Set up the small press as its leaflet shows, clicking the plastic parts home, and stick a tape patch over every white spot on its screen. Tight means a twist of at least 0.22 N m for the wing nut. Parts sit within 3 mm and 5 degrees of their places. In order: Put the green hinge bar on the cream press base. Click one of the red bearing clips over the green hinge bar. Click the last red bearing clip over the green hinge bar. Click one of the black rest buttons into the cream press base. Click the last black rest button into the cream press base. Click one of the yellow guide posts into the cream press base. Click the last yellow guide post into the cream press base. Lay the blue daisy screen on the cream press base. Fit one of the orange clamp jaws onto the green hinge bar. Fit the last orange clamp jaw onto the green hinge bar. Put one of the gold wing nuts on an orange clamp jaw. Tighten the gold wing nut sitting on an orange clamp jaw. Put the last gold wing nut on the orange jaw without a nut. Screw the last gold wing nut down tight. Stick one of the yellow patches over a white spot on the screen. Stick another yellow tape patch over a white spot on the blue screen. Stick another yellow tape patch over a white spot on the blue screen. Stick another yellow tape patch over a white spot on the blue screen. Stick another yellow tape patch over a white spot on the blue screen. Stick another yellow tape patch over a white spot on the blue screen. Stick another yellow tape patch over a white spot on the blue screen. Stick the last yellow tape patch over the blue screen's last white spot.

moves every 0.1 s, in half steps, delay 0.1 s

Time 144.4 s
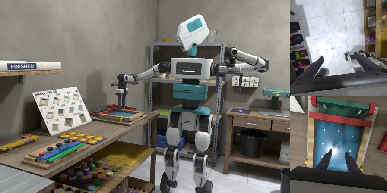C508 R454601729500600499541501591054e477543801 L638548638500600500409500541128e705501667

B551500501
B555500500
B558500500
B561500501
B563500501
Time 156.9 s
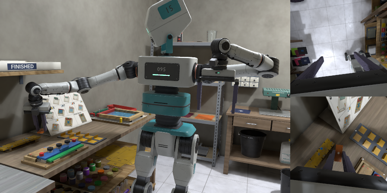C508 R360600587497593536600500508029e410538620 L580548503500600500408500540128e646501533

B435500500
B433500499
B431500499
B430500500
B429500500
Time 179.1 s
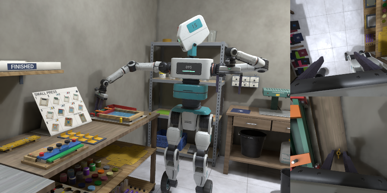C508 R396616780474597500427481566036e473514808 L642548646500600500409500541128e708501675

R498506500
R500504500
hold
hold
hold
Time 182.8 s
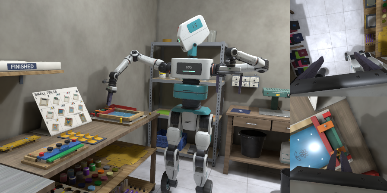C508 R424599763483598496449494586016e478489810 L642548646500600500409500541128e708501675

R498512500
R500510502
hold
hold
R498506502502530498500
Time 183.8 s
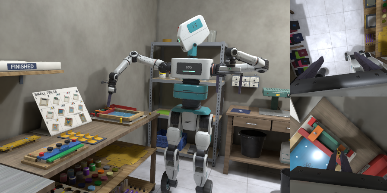C508 R424600763483598506500494600016e475492807 L642548646500600500409500541128e708501675

R500508502500540500500
R500508502500514500500
hold
R500498500
R500496500495500493500
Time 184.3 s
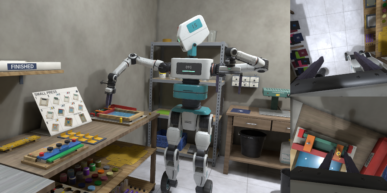C508 R424601763485598510524494597044e474496807 L642548646500600500409500541128e708501675

R500496500489500483500
R500500498486500479500
R503504495488500481500
R519504488494494489500
R533502478499486496500
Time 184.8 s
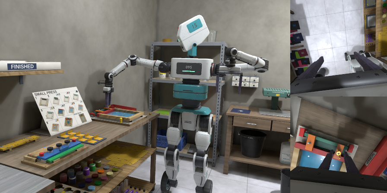C508 R425601763500600500523500597044e474499808 L642548646500600500409500541128e708501675

R527500467500482500500
R516500460500482502500
R502502460500484500500
R490502461498484500500
R475500472498484500500
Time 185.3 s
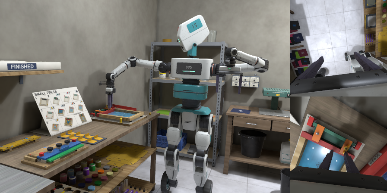C508 R429601755500600501509499600044e473504807 L642548646500600500409500541128e708501675

R462500488500484500500
R457502499500484500500
R460502504500482502500
R470500516500482502500
R481500531500484500500
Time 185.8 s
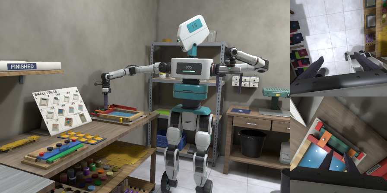C508 R420602752501600500491500600044e472523804 L642548646500600500409500541128e708501675

R496500542500484500500
R506500542502482502500
R524500531502482502500
R541500521500484500500
R550500516500484498500
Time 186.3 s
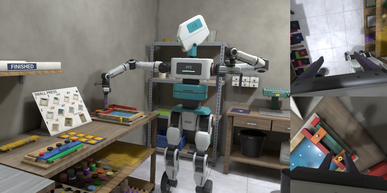C508 R422602761499600500474500597044e473500806 L642548646500600500409500541128e708501675

R551500510500484498500
R546500495500484498500
R535498479500484498500
R521500468500484498500
R510500461500484500500
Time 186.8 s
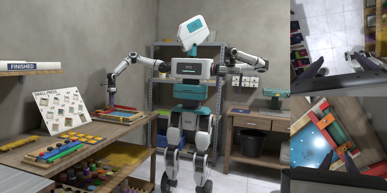C508 R433602760500600501460499591044e474494806 L642548646500600500409500541128e708501675

R491502462498482500500
R473500470498482500500
R464500476500484500500
R463500482500484500500
R465502503500484500500
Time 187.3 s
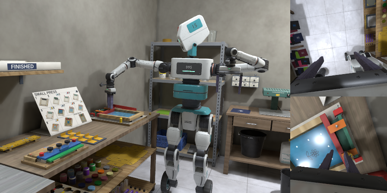C508 R428601751500600500445500584044e472513807 L642548646500600500409500541128e708501675

R468502518500484502500
R481500514500490502500
hold
R498502502
hold
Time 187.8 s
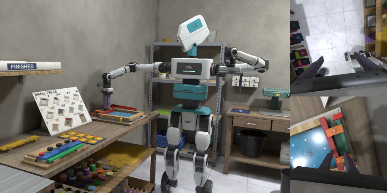C508 R423602753500600500438500578043e472516807 L642548646500600500409500541128e708501675

hold
R494502519500492500500e498464498 Le500500500
R491502535500484500500e499426494
R504500542500484500500e504412493
R523500539500484500500
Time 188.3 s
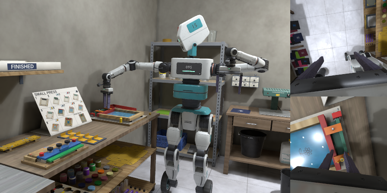C508 R422602758500600500432500573044e472503806 L642548646500600500409500541128e708501675

R533498537500484500500
R538500534502484500500
R541500519502484500500
R541500498500484498500
R537500481500482498500
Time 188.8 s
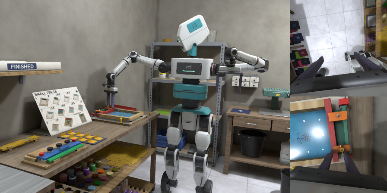C508 R431602765499600500421499562044e476489807 L642548646500600500409500541128e708501675

R528500471500482498500
R511500464498484498500
R493500462498484500500
R481500462500482500500
R477500465500482500500
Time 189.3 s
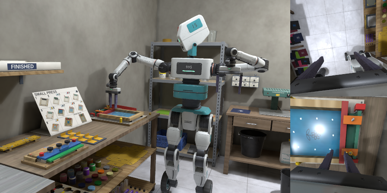C508 R434602757500600500412500548044e474495806 L642548646500600500409500541128e708501675

R467500481500484500500
R461500500500484500500
R462500517500482502500
R468502528500482502500
R482500537500484502500
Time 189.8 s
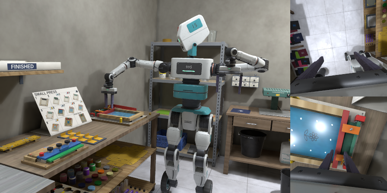C508 R426602756500600500405500533043e472503806 L642548646500600500409500541128e708501675

R501500545500484500500
R510500549500484500500
R517500548500484500500
R528500534500484500500
R537500518500484500500
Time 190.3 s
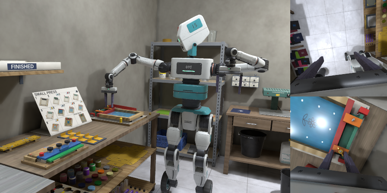C508 R427602768500600500401500517044e476491808 L642548646500600500409500541128e708501675

R542500502502482498500
R539500490502482498500
R527502477500484498500
R511500464500484498500
R502500458500484500500
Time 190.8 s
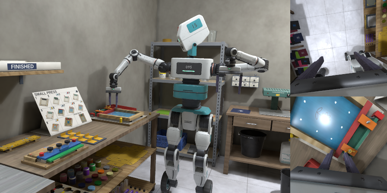C508 R436602766500600501400500501044e476489807 L642548646500600500409500541128e708501675

R497500456498484500500
R482500468498482500500
R467502483500482500500
R460502496500484500500
R460500508500484500500
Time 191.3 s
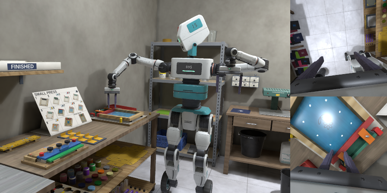C508 R431602758501600501401501485043e473498806 L642548646500600500409500541128e708501675

R467500524500482502500
R478500536500484502500
R482500527500490500500
R484500509
hold
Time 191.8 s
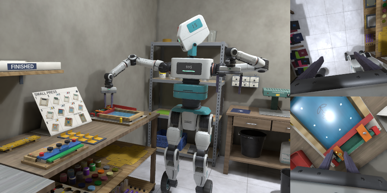C508 R424602763501600500404501472044e473500807 L642548646500600500409500541128e708501675

hold
hold
R500500502500500500460
R500502500500500500460
R498502500500500502460
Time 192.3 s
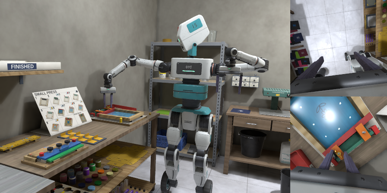C508 R424603763501600500404501472043e473500807 L642548646500600500409500541128e708501675

R500500500500500500466
hold
hold
R500500500
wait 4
R500500500500534500500
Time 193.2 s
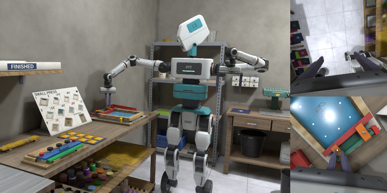C508 R424603763500600500404500472016e473500807 L642548646500600500409500541128e708501675

R500500500500568500500
R500500500500578500500
R500500500500578500500
R498500500500576500500
R498500500500576500500
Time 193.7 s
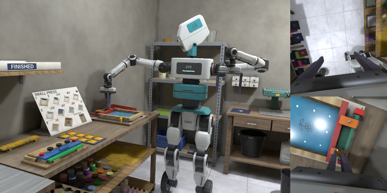C508 R424603763500600500409500541016e473499806 L642548646500600500409500541128e708501675

R498500500502578500500
R498500500502578500500
R498500500500578500500
R498500500500578502500
R498500500500578502500e500482488
